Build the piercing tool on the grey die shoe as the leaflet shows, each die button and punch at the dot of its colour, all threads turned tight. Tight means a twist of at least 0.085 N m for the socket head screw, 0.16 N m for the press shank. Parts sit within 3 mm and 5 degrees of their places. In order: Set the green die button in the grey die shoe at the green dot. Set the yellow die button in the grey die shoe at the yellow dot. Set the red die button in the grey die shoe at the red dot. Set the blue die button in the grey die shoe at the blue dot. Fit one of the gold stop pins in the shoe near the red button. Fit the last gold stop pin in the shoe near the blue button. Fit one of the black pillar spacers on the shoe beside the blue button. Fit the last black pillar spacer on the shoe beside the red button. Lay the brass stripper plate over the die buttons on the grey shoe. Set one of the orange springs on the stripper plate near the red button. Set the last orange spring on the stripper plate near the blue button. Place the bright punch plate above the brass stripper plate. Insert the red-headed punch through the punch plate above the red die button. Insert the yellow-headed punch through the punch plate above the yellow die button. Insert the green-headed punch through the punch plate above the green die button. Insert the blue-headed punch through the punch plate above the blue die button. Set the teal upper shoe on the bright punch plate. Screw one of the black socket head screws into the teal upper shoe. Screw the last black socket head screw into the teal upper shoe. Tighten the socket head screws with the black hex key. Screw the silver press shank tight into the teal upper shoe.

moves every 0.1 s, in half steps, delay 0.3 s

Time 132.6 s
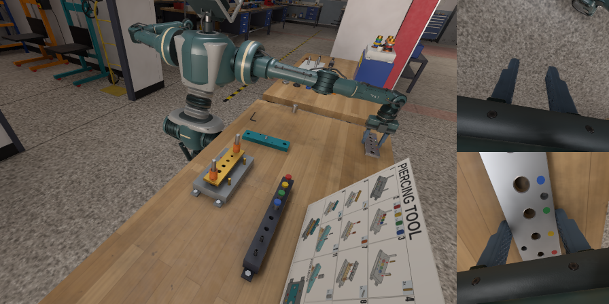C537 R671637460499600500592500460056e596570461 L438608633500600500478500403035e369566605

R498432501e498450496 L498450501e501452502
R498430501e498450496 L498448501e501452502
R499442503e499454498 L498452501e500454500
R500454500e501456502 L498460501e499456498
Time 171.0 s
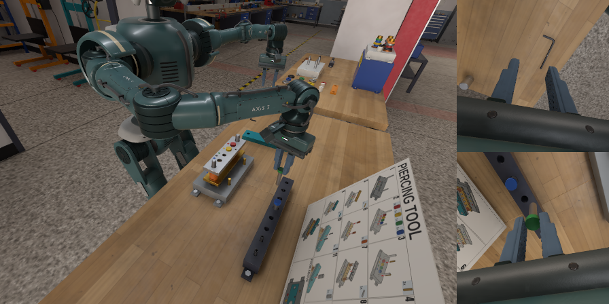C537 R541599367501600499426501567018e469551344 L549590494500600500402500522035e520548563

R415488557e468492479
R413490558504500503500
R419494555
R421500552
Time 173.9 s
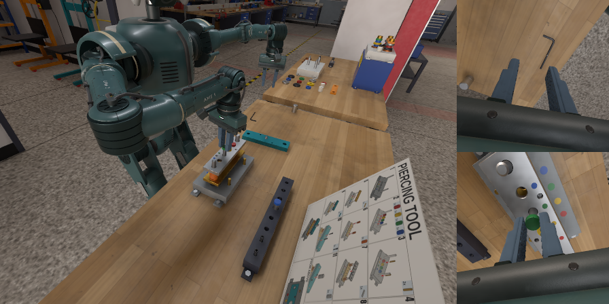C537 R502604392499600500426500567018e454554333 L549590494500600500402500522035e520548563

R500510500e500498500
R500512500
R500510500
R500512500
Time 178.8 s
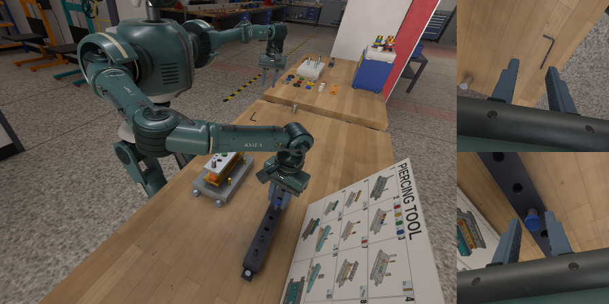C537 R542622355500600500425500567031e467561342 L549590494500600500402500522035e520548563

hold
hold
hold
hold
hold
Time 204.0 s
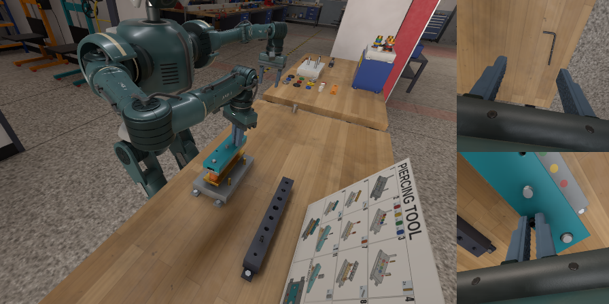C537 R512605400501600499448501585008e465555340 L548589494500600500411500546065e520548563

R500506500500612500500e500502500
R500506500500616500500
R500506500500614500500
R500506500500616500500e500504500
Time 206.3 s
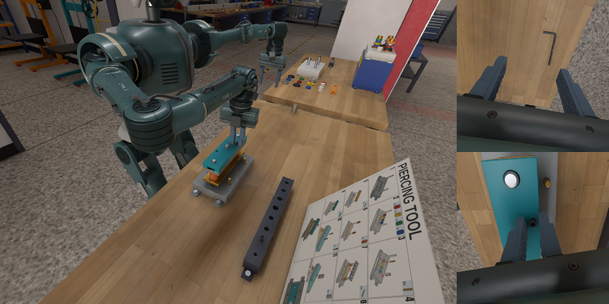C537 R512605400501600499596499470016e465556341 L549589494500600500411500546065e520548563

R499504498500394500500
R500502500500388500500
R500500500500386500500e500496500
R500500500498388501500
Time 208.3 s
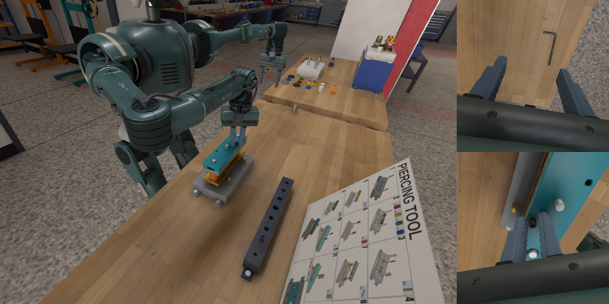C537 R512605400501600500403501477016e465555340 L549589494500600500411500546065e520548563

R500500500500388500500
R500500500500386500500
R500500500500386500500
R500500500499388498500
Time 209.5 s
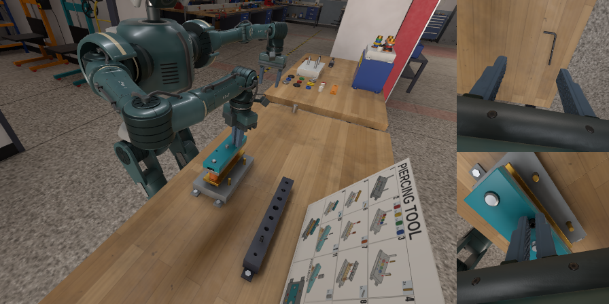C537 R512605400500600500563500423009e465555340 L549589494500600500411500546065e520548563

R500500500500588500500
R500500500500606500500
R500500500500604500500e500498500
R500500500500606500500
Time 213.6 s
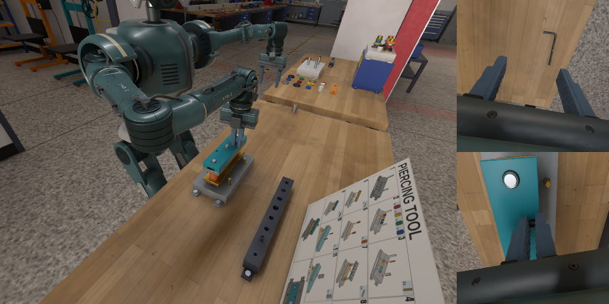C537 R512605400501600500596499470008e465556340 L549589494500600500411500546065e520549563

hold
R499500498500474500500
R499500498500430500500
R500500500500398500500e500494500
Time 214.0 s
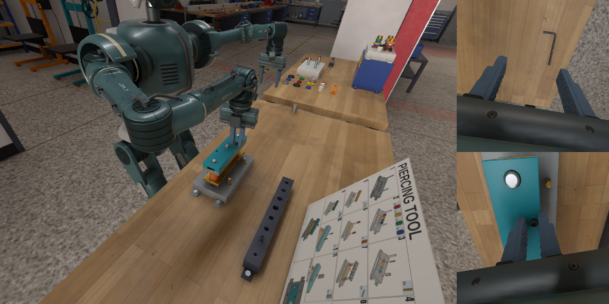C537 R512605400501600500596499470015e465556340 L549589494500600500411500546065e520549563

R500500500500388500500
R500500500500388500500
R500500500500388500500
R500500500500386500500
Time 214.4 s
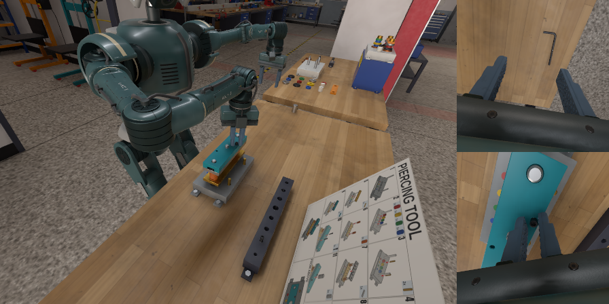C537 R512605400501600500597499525015e465556340 L549589494500600500411500546065e520549563

R500500500500388500500e500496500
R500500500498388501500
R500500500498386501500
R500500500500386500500
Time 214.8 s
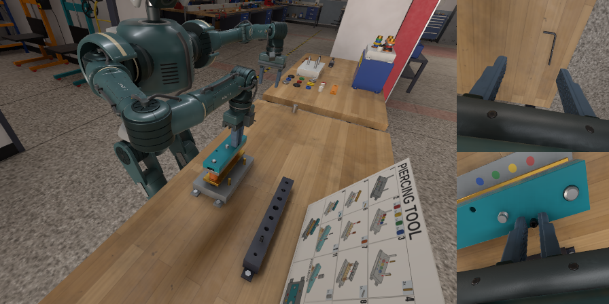C537 R512605400501600500546500589015e465556340 L549589494500600500411500546065e520548563

R500498500500388500500e499492498
R500500500500388500500
R500500500500386500500
R500500500500386500500
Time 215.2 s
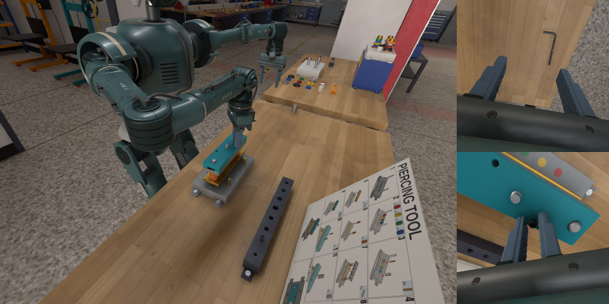C537 R512605400501600499464501593015e465556340 L549589494500600500411500546065e520548563

R500500500500386500500
R500500500500388500500e500494500
R500500500500386500500
R500498500500388500500
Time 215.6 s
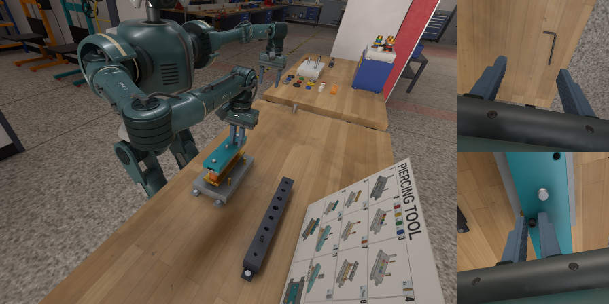C537 R512605400501600500406501535015e465555340 L549589494500600500411500546065e520549563

R500500500500386500500
R500500500500388500500
R500500500499388498500e500494500
R502500499499388498500
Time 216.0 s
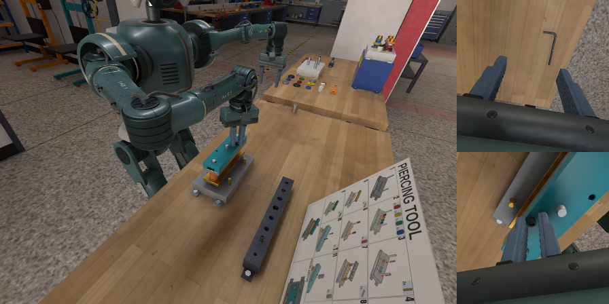C537 R512605400500600500412500453015e465555340 L549589494500600500411500546065e520548563

R500500500500386500500
R500500500500388500500
R500500500500386500500
R500500500500398500500e500494500
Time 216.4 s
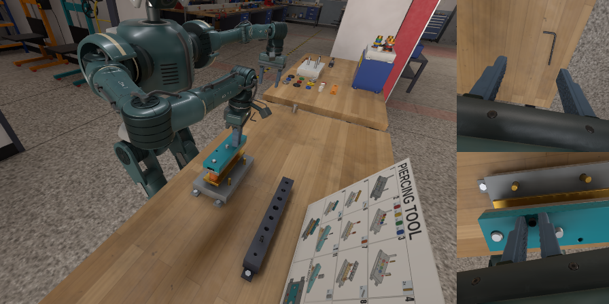C537 R512605400501600499476500403015e465554340 L548589494500600500411500546065e520549563

R500500500500422500500
R500500500500450500484
R500500500500480500500
hold
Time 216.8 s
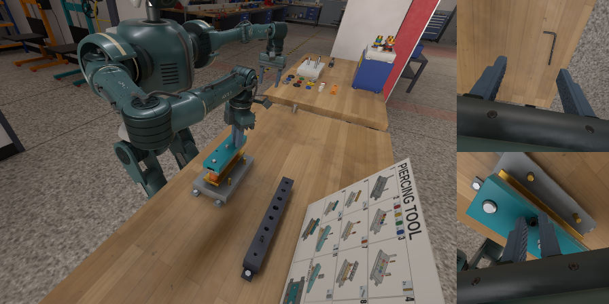C537 R512605400501600500552499414015e465555340 L549589494500600500411500546065e520548563

R500500500500500500500
hold
hold
hold
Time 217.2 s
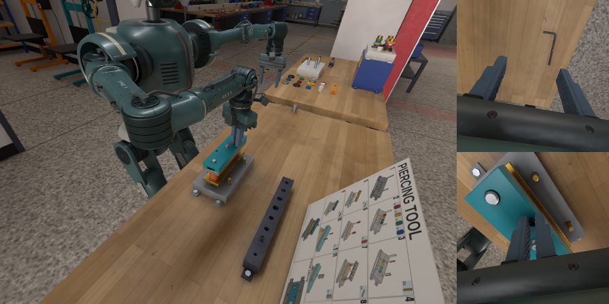C537 R512605400501600500564499423008e465554340 L549589494500600500411500546065e520548563

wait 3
R500502500500544500500
R500502500500588500500
R500502500500604500500
R500502500500604500500e500500500
R500502500500604500500
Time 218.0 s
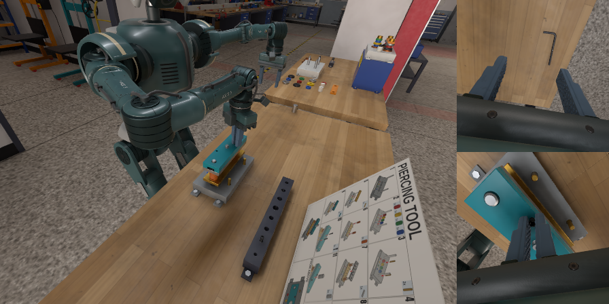C537 R512605400501600500554499416008e465555340 L549589494500600500411500546065e520548563

R500500500500604500500
R500500500500604500500e499498498
R500500500500606500500
R499500498500606500500
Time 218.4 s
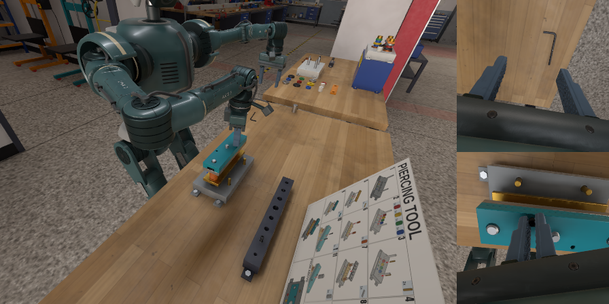C537 R512605400501600499479500402008e465555340 L549589494500600500411500546065e520548563

R499500498502606499500
R499500498500604500500e500496500
R499500498500604500500
R499500498500606500500
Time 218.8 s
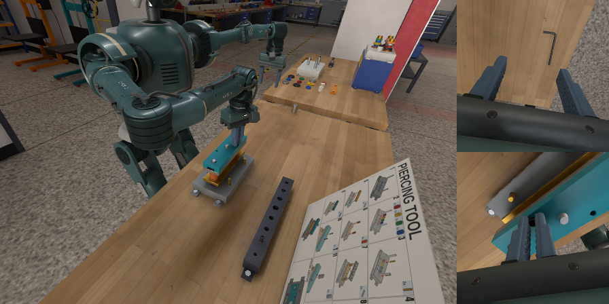C537 R512605401501600499416500446008e465555340 L549589494500600500411500546065e520549563

R499500498501606502500
R499500498501604502500
R497500499500606500500e500494500
R497500499498606501500
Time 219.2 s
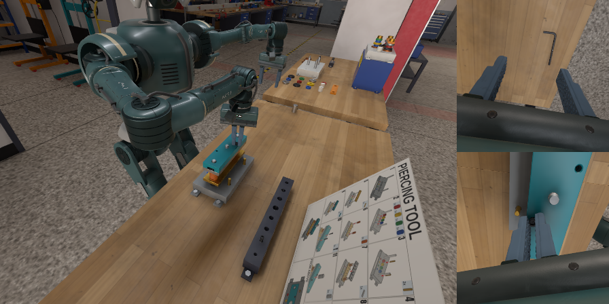C537 R512605401501600500402501521008e465555340 L549589494500600500411500546065e520549563

R497500499501606502500
R497500499501604502500
R497500499501604502500
R497500499501606502500
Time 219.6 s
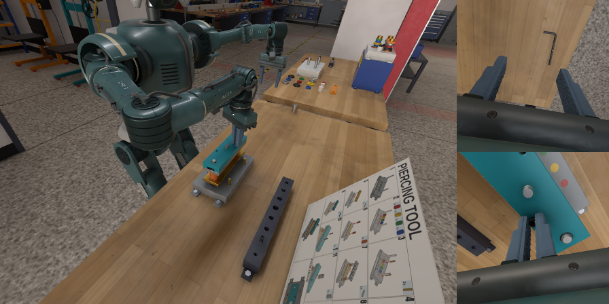C537 R512605401501600499447501584008e465555340 L549589494500600500411500546065e520549563

R497500499501606502500e500494500
R497500499501604502500
R497500499500606500500
R498500501500606500500
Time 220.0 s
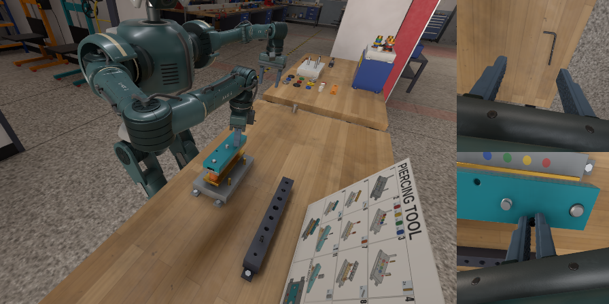C537 R512605400501600500522500598008e465556340 L549589494500600500411500546065e520549563

R498500501501606502500
R498500501501604502500
R498500501500602500500
R498500501500582500500e500496500
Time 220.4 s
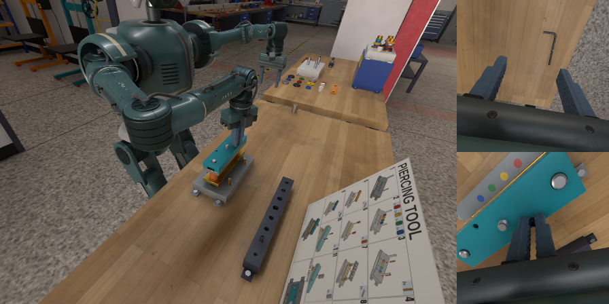C537 R512605400501600499584499554008e465556340 L549589494500600500411500546065e520549563

R498500501500558500500
R498500501500532500500
R498500501500512500500
hold
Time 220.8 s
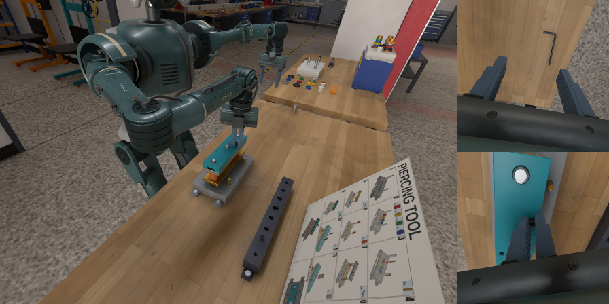C537 R512605400501600500599499485008e465556340 L549589494500600500411500546065e520549563

hold
R498500501500498500510
R498500501500498500508
hold
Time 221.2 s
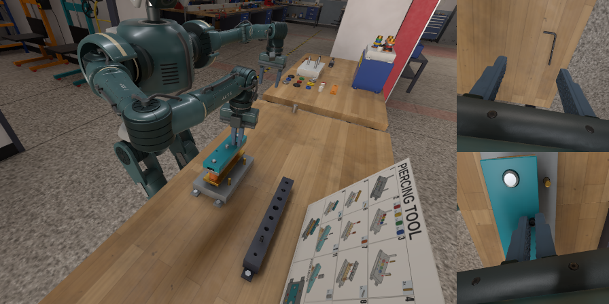C537 R512605400501600499595499470008e465556340 L549589494500600500411500546065e520548563

hold
R502500499500492500500
R500500500500454500500
R500500500500412500500
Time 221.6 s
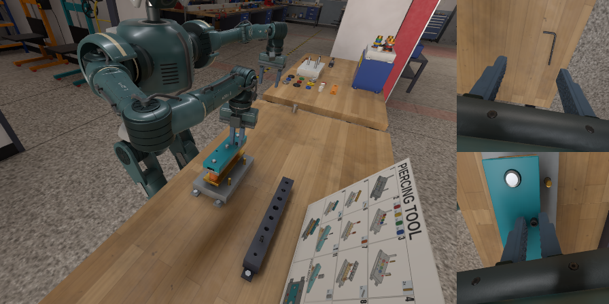C537 R512605400501600499596499471016e465556340 L548589494500600500411500546065e520548563

R500500500500390500500
R500500500500388500500e500494500
R500500500500386500500
R500500500498386501500
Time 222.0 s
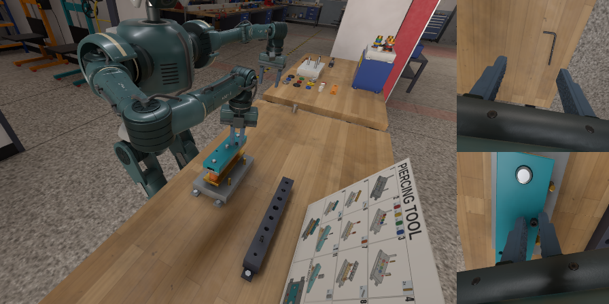C537 R512605400501600499600499504016e465556340 L549589494500600500411500546065e520548563

R500500500498386501500
R500500500500386500500
R500500500500386500500e500494500
R500500500500386500500
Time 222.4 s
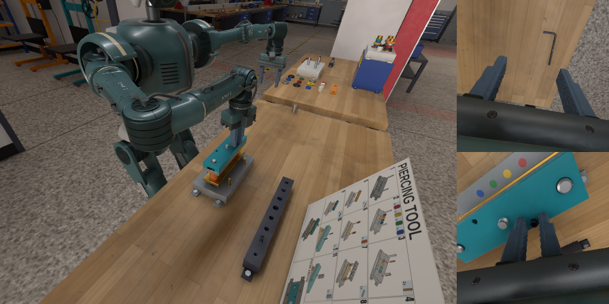C537 R512605400501600499564500577016e465556340 L549589494500600500411500546065e520548563

R500500500498388501500
R500500500498388501500
R500500500500388500500
R502500499500386500500e500492500
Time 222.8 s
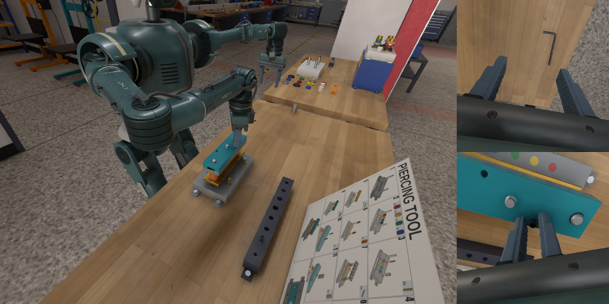C537 R512605400501600499484501599016e465555340 L549589494500600500411500546065e520548563

R500500500500386500500
R500500500500386500500
R500502500500386500500
R500500500500386500500
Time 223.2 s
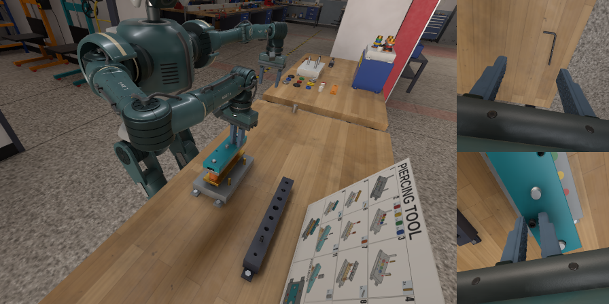C537 R512605400501600499416501554016e465555340 L549589494500600500411500546065e520548563

R500500500500386500500
R500500500500388500500e500496500
R500500500499388498500
R500500500499388498500
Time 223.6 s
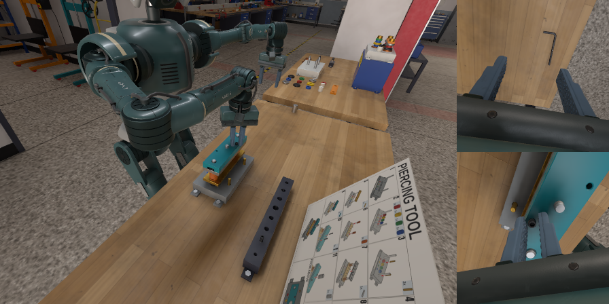C537 R512605400501600500404501472016e465555340 L549589494500600500411500546065e520548563

R500500500500386500500
R500500500500388500500e500496500
R500500500500386500500
R500500500500390500500
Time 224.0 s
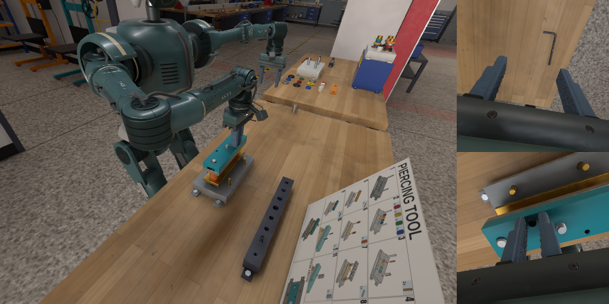C537 R512605400501600500466500406016e465555340 L549589494500600500411500546065e520548563

R500500500500410500500
R500500500500434500484
R500500500500464500500
hold
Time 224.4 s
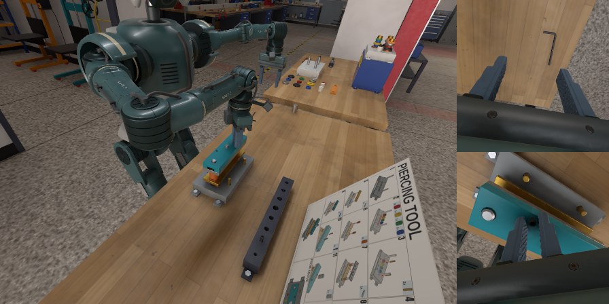C537 R512605400501600500537500407016e465555340 L549589494500600500411500546065e520548563

hold
hold
hold
R500500500500544500500e499490498
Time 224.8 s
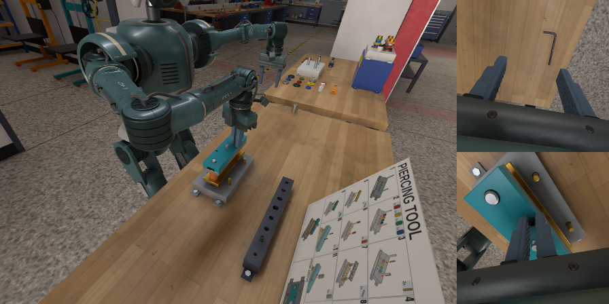C537 R512605400500600500564500423009e465555340 L549589494500600500411500546065e520548563

R500500500500588500500
R500500500500606500500
R500500500498606501500
R500500500498604501500
R500500500500604500500
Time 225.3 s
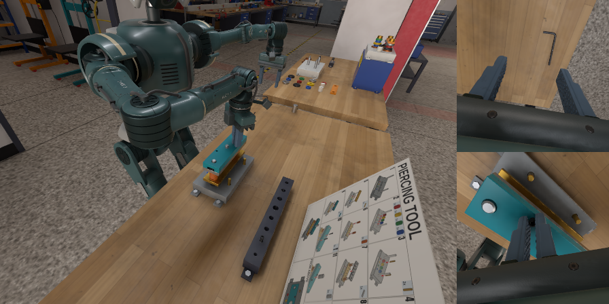C537 R512605400501600500537500407009e465554340 L548589494500600500411500546065e520549563

R500500500500606500500e500498500
R499500498501606502500
R499500498501604502500
R499500498499606503500
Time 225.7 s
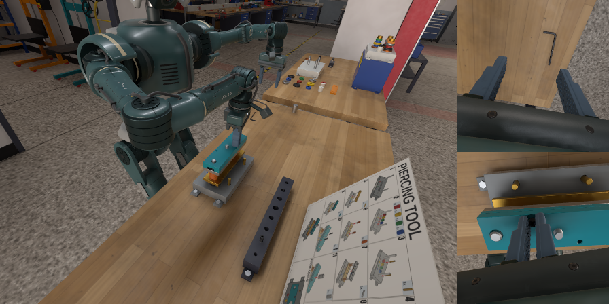C537 R512605400501600500461500408009e465555340 L549589494500600500411500546065e520549563

R499500498498606501500e499498498
R499500498498606501500
R499500498499604503500
R499500498501604502500e500494500
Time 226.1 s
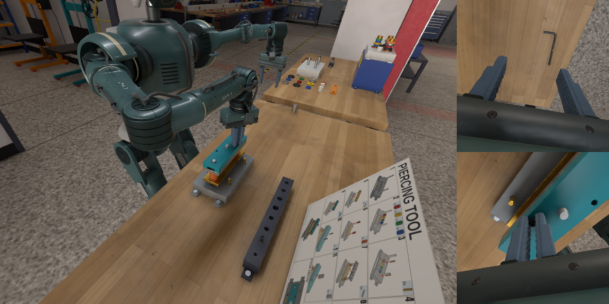C537 R512605401500600500407500463009e465555340 L549589494500600500411500546065e520548563

R497500499501606502500
R497500499499606503500
R497500499499604503500
R497500499501604502500
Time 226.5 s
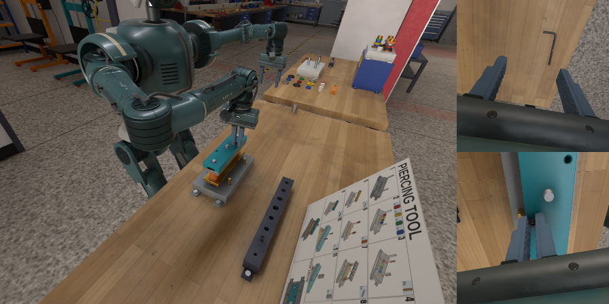C537 R512605401501600501408500540009e465555340 L549589494500600500411500546065e520549563

R497500499501606502500
R497500499501606502500e500496500
R497500499501606502500
R497500499501606502500
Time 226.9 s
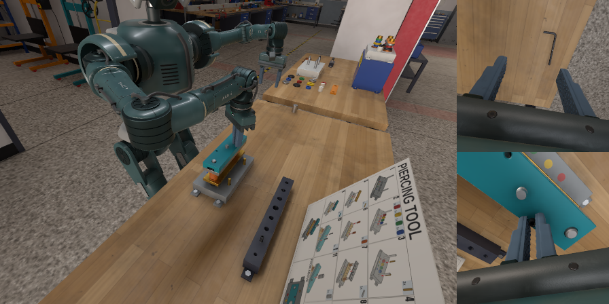C537 R512605400501600501463500593009e465555340 L549589494500600500411500546065e520549563

R496500500501604502500
R496500502501606502500
R498500501501604502500
R498500501501604502500e500496500
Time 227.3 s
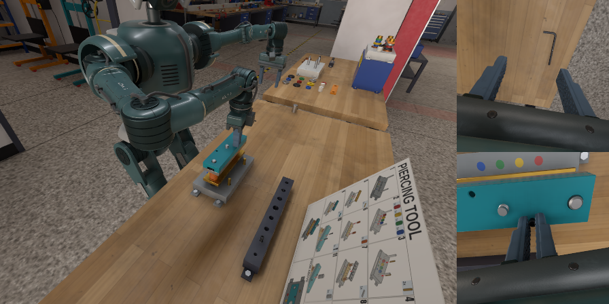C537 R512605400501600500541499591009e465555340 L549589494500600500411500546065e520549563

R498500501501606502500
R498500501501604502500
R498500501501584502500
R498500501500560500500
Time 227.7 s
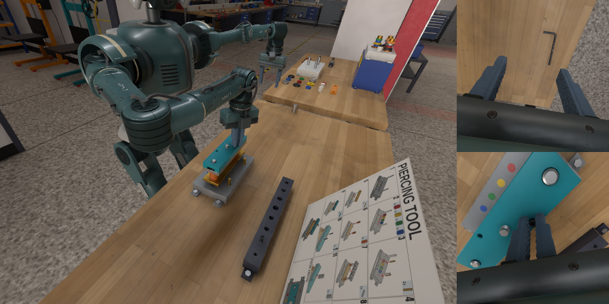C537 R512605400501600500593499536009e465555340 L549589494500600500411500546065e520549563

R498500501500532500500
hold
hold
R498500501500500500510
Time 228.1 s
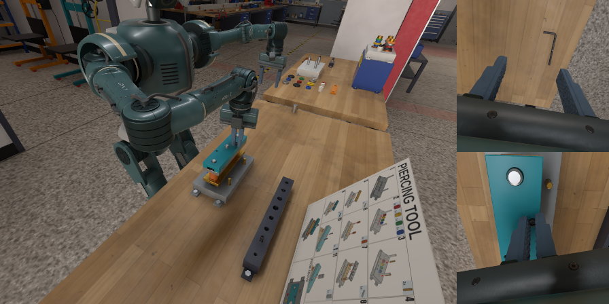C537 R512605400501600500597499475009e465556340 L549589494500600500411500546065e520549563

R498500501500500500507
hold
hold
R502500499500492500500
